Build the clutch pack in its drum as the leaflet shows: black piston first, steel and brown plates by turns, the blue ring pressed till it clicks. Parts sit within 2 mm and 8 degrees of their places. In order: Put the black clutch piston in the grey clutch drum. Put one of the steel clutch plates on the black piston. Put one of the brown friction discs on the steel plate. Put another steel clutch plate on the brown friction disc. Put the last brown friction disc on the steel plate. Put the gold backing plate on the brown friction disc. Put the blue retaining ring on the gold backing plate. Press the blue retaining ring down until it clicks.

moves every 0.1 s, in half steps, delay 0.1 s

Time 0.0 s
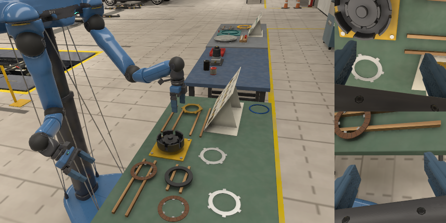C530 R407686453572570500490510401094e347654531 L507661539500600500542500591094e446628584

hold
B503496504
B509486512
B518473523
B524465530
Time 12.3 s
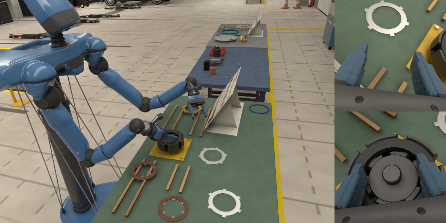C530 R496696526568558544554500416074e388705500 L536685550514557419402500483064e455685600

hold
R498500498
hold
hold
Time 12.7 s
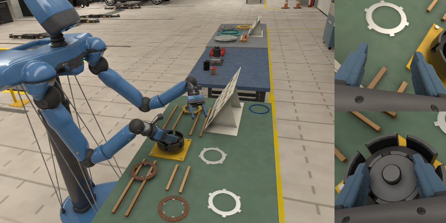C530 R495697526568558544554500416064e388705500 L536685550514557419402500483064e455685600

hold
R499474496 L496504480500496500500
R498450484500502500500 L493510459500494498500
R496456448500504500500 L496518435498492498500
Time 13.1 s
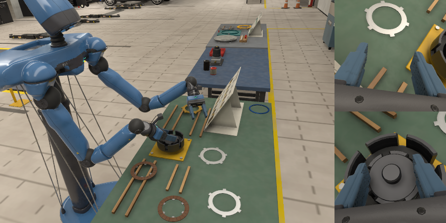C530 R495693525568558544554500416064e391705499 L535685547516557419402500481064e454687598

R492478410500504500500 L500522418498488500500
R492490391500504498500 L510524410498488500500
R491496387500506500500 L521526411498488498500
R492500389500506500500 L531524417498488498500
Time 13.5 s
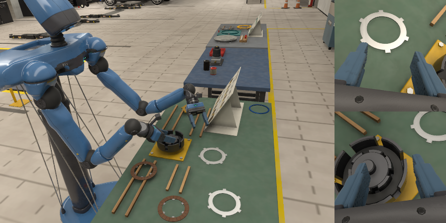C530 R494688505570558541551500414064e392704493 L537691529522556420404500473064e451688590

R492500391500506500500 L536522424498488498500
R492500391500506500500 L532516442498490498500
R492500389500506500500 L522512460500492498500
R492498389500506498500 L510504481
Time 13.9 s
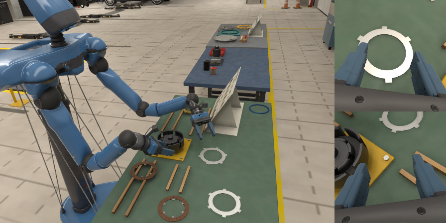C530 R492688480572558539547500412064e393702484 L544695514529555421406500466064e454684583

R490498390500506498500 L503500495
R490498390500508500500
R492500391
R492508391498506500500
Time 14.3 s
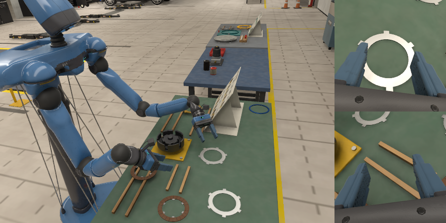C530 R490688456574557535543500410064e395699473 L545696512530554422406501465064e454684583

R492514389498506500500
R492520391500506500500
R492526399500506500500
R492524420
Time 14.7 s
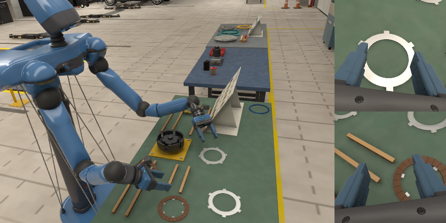C530 R489692431575557533539500408064e395694463 L545696512530555422406501465064e454684583

R496518444
R498508472
R498500492500502498500
R500500500
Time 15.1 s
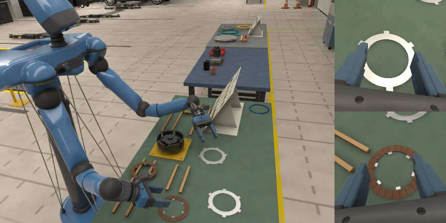C530 R488695421576557532539500408064e396692459 L545696512530555422406501465064e454684583

hold
hold
hold
hold
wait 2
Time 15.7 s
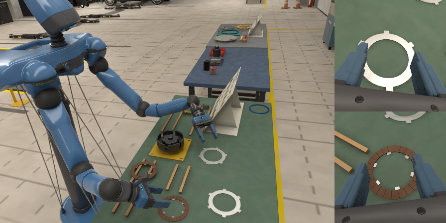C530 R488695421576556531538500408064e395692459 L545696512530555422406501465064e454684583

L503514487
L506532474
L512548460498502502500
L513556456
L509554467
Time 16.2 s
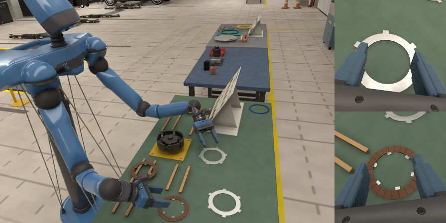C530 R488695421576556531538500408064e395692459 L547704506528554421406499466064e456681579

L504544481500498498515
L503528493
L500512500500500500500
L500502502
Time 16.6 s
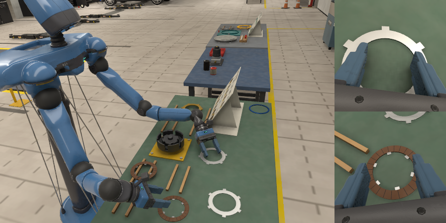C530 R488695421576556531538500408064e395692459 L548712502529554421406500465064e456680578

hold
hold
hold
hold
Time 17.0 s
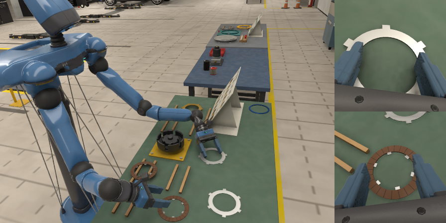C530 R488695421576556531538500408064e395692459 L548712502529554421406499465077e456679578

hold
L498478500
L494454501
L477432509500498500500
L455424518500496500500
L444420523500494500500
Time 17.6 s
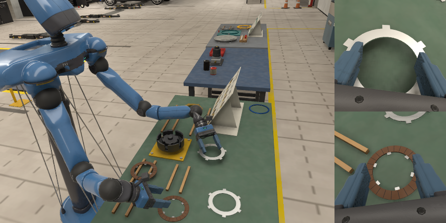C530 R488695421576556531538500408064e396692459 L544702503530555422407499464077e452684579

L440426524500494500500
L432442527498494500500
L423460530498492500500
L415478531500490500500
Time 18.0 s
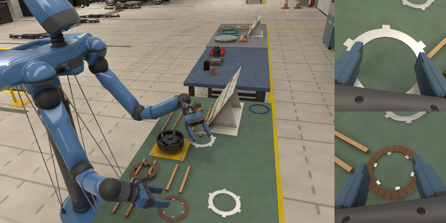C530 R488695421576556531538500408064e395692459 L530688510534554423409499459077e442693582

L409492533500490500500
L407498533500492500500
L407500533500492500500
L409502533498490500500
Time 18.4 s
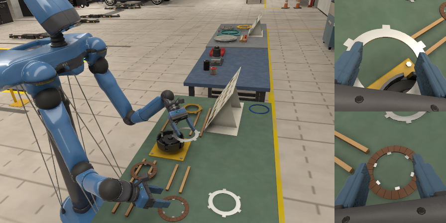C530 R488695421576556531538500408064e395692459 L510686517540555427412500452077e426702588

L417506531498492500500
L443518521500496500500
L473530508500498500500
L492522502
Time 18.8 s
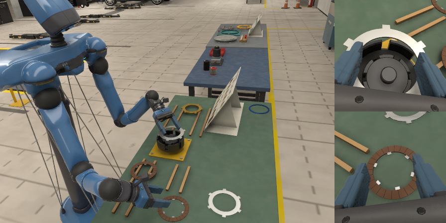C530 R488695421576556531538500408064e395692459 L495689522544554429415500447077e413707593

R500500500 L498508500
hold
hold
R510514506 L498504502
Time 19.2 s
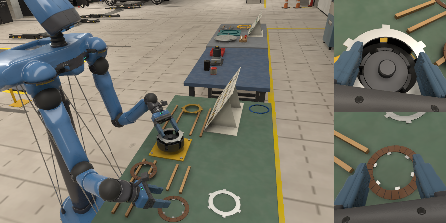C530 R488695421576556531538500408064e395692459 L495691523544554429415500447077e412707593

R523534511498498502500 L497512505
R533552517498496502500 L498514502
R537558518500496500500 L500512500
R528556514 L500514500
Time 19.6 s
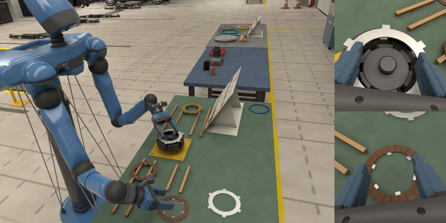C530 R493704424575557533540500408064e398693461 L495693523544554429415500447077e410708594

R516546507500498500514 L498512500500500500490
R505530503 L498508500500498500490
R500512500 L498506500500500500490
L500502500500500500500
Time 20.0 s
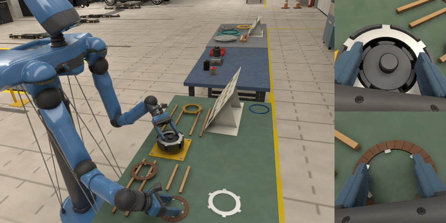C530 R497713425575557534542500409064e398693462 L494696523545554429415500447077e409708595

L500500502500500500490
L500500500500500500497
hold
hold
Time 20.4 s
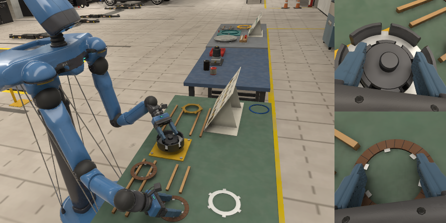C530 R496713425575557534541500409074e398693462 L494696523545554429415500447067e408708595

hold
hold
hold
hold
R500478502 L500476502
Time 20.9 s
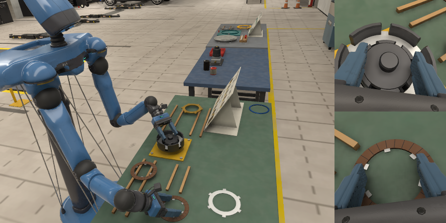C530 R496713425575557534541500409074e398693462 L494696523545554429415500447064e408708595

R500452510 L505454511500498500500
R500434537498498500500 L512458546500492502500
R500430564500496500500 L522474581500488502500
R500432580500494500500 L526486599502486500500
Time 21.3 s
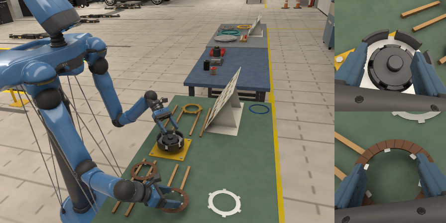C530 R496700433574558535542500409074e399694464 L497688533548555431418499442064e412707595

R499438586500494500500 L527496603502484502500
R500448592500494500500 L529500602500482502500
R499460597502492500500 L529500602502482502500
R498474601502492500500 L529500602502484502500
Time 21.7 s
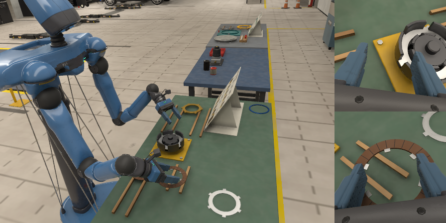C530 R496689453572558538546500411074e399696472 L503688556556556439426499432064e411708600

R498484603500492500500 L529502602502484502500
R499492607500492498500 L529502602502482502500
R499496607502492498500 L529500602502482500500
R499498605502490500500 L529500604502482500500
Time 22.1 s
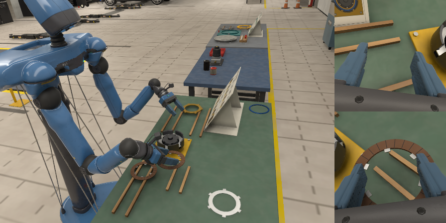C530 R496687476570557542551500414074e397700481 L510688579563557447436499424064e413707604

R498498603500490500500 L527500603502484502500
R498500603500492500500 L529500602502484502500
R499500605500492500500 L529500604502482502500
R497500605500492500500 L527508603502484502500
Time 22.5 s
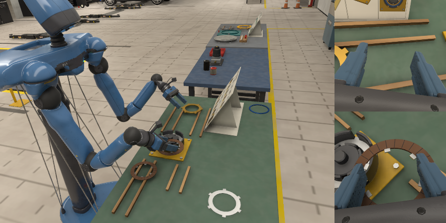C530 R496687499567558546557500418074e396702490 L516688602568558456446499416064e418706610

R497498605502492500500 L527516601500486502500
R498500603502492500500 L526524599500486500500
R499504597500492500500 L527526592502488500500
R498518564 L521524573502490502500
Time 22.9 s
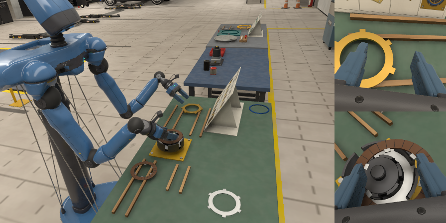C530 R495687522565558550561500421074e395703497 L522693623572559462454499411064e421704616

R498530529 L513516550
R498522509502498500500 L506508525502496500500
hold
hold
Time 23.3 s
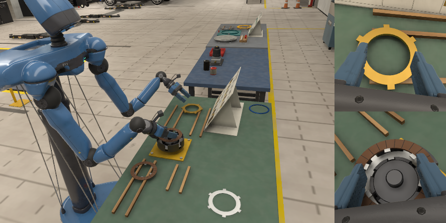C530 R495692526564557551562500422074e392704499 L524695630573559465457500410064e422703618

hold
hold
R502508498
R502518498
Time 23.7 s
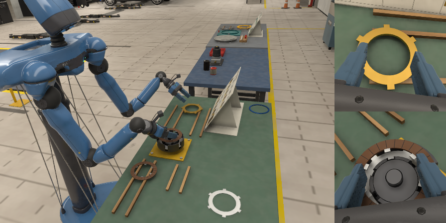C530 R495692526564557551562500422074e392704499 L524695630573559465457500410064e422703618

R500520498
R500516498500500500490
R500512500
R500508500
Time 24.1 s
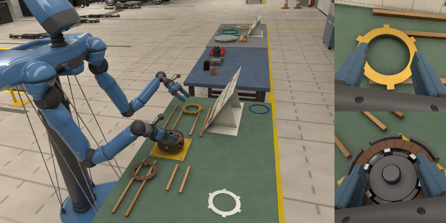C530 R495696526564558551562500422073e390705499 L524695630573559465457500410064e422703618

hold
hold
hold
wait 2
R502474498500502500500
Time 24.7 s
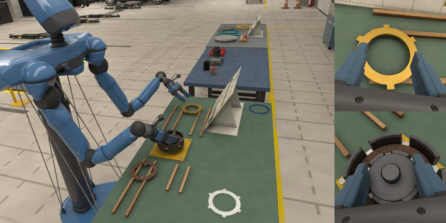C530 R495697526564558551562500422064e390705499 L524695630573559465457500410064e422703618

R505452487500504500500
R521458454500512498500
R537476420500522498500
R546490402500526500500
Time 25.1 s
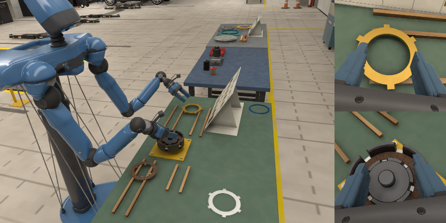C530 R499689519568557546557500418064e395703496 L524695631573559465457500410064e422704618

R547496397500526500500
R547498397500528498500
R547498397500530498500
R547498399500528498500
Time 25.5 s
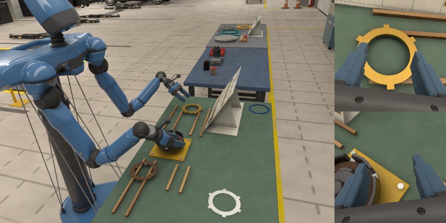C530 R509688496576557531538500408064e401700491 L524695630573559465457500410064e422703618

R547500399500528498500
R547500397500528498500
R547498397500528498500
R547498397500530498500
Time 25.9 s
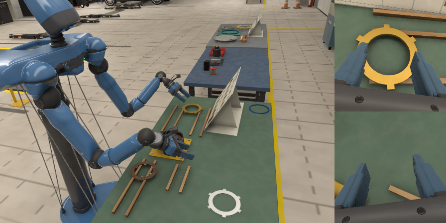C530 R520688473582556515518500402064e407696485 L524695630573559465457500410064e422703618

R545500400500528498500
R545506400500526498500
R545514400500526498500
R544522404500522498500
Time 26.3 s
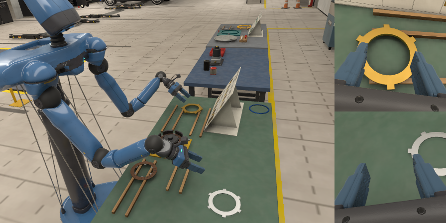C530 R530689451584555498498500400064e414689478 L524695630573559465457500410064e422703618

R541526409500520500500
R533524427500516500500
R522518450498510498500
R511508475498506498500
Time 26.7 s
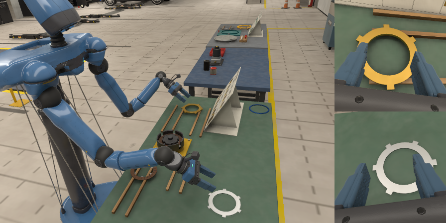C530 R538695433583555488485500401064e420682472 L524695630573559465457500410064e422704618

hold
hold
hold
hold
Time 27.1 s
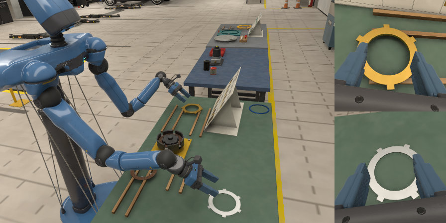C530 R539695431583554486483500401064e420682472 L524695630573559465457500410064e422703618

hold
R512516497
R525534494
R537550492502500502500
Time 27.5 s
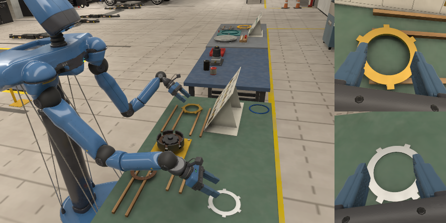C530 R542699430583554486483499401064e422680472 L524695630573559465457500410064e422703618

R541560491
R531558493
R518548496500500500515
R505528497
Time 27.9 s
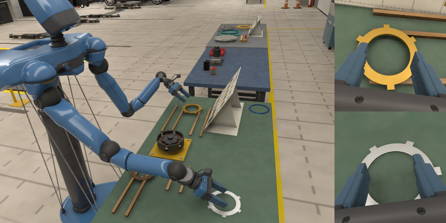C530 R549711429582555486483500401064e428672470 L524695630573559465457500410064e422704618

R500510498
R498504500
hold
hold
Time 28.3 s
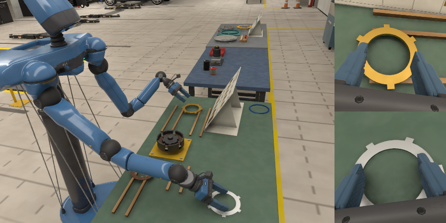C530 R549712429583555486483500401077e428672469 L524695630573559465457500410064e422703618

hold
R500504500500500500500
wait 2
R498478502
R494450510500496500500
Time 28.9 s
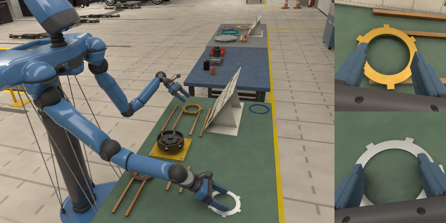C530 R549711429582555486483500401077e428673470 L524695630573559465457500410064e422704618

R481428535500490500500
R465426563500486500500
R458428577500482498500
R457434581500478500500
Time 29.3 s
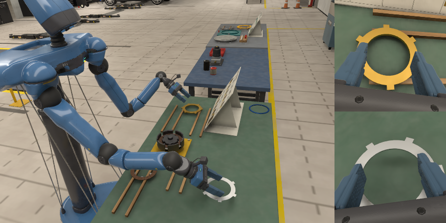C530 R542696440584555494493500400077e422682474 L524695630573559465457500410064e422703618

R454448588500476500500
R452462595500474500500
R449476600500472500500
R447484602502472500500
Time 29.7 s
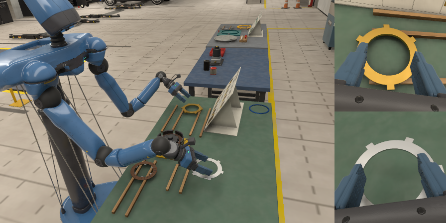C530 R532687460583555510512500401077e415689480 L524695630573559465457500410064e422703618

R443494603502470500500
R444498605500468498500
R446498604500470500500
R446498604502470500500
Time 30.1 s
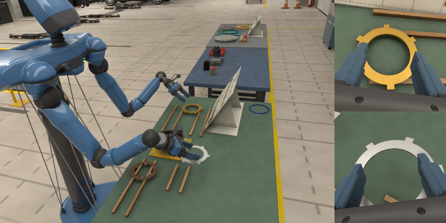C530 R519686483579555528533500406077e407696486 L524695630573559465457500410064e422703618

R443498603502470500500
R443500603500470500500
R444498605500468500500
R444498605500468500500
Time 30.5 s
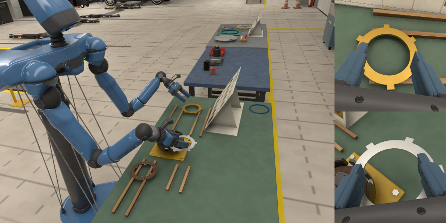C530 R507686505571555545553500415077e401700492 L524695630573559465457500410064e422703618

R445500603502470500500
R448502596502472500500
R463516566500480500500
R479532535500490500500
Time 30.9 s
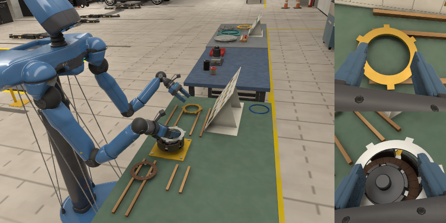C530 R496688524561555557568500427077e396703497 L524695630573559465457500410064e422703618

R493524514
hold
hold
hold
R498508498500498500500
